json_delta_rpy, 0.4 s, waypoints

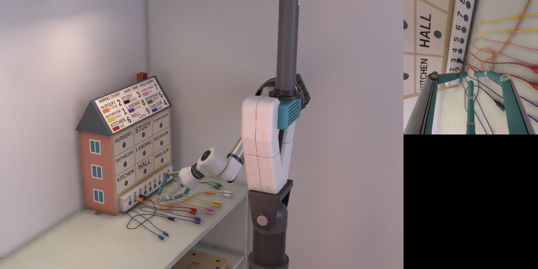R 537 -306 59, 76 -4 -65, -60 33 -73, 19, tips 0 -16 200, 14 8 200, -14 8 199. Base. Camera -472 1439 1011, 41 -85 -33, -90 -43 -1

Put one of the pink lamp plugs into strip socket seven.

{"arm": {"position": {"x": -41.7, "y": -16.6, "z": 7.9}, "rotation": {"roll": 23.3, "pitch": 21.4, "yaw": -26.9}, "thumb": {"thumb_x": 0.0, "thumb_y": -0.5, "thumb_z": -0.3}, "index": {"index_x": -0.2, "index_y": 0.0, "index_z": 0.0}, "middle": {"middle_x": -0.5, "middle_y": -0.1, "middle_z": 0.8}}, "base": {"forward": -0.1, "left": -0.2, "turn_left": 0.0}}
